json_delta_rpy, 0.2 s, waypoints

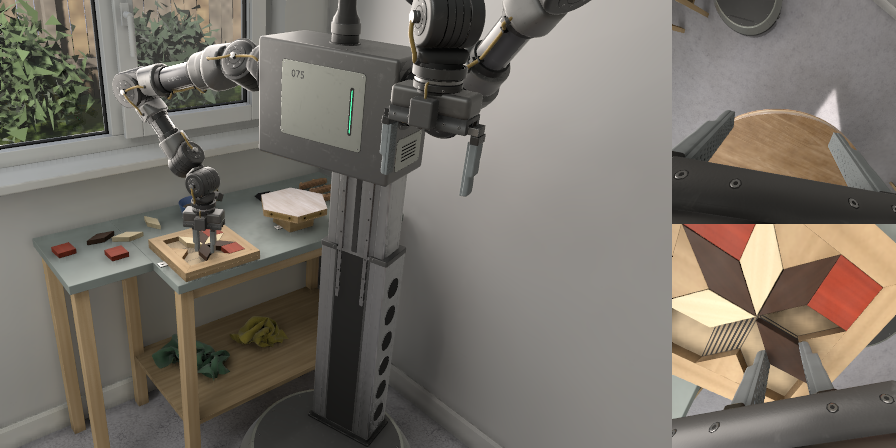R 77 -423 46, 0 0 -100, -47 88 0, 36. L 466 404 603, 0 0 -100, 0 100 0, 110. Base. Camera 1190 710 892, -77 -47 -43, -55 83 6

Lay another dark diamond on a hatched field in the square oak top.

{"right": {"position": {"x": 0.1, "y": 0.0, "z": -4.1}, "rotation": {"roll": 0.0, "pitch": 0.0, "yaw": 0.5}, "grip": 0.46}, "left": {"position": {"x": 0.0, "y": 0.1, "z": 0.0}}}
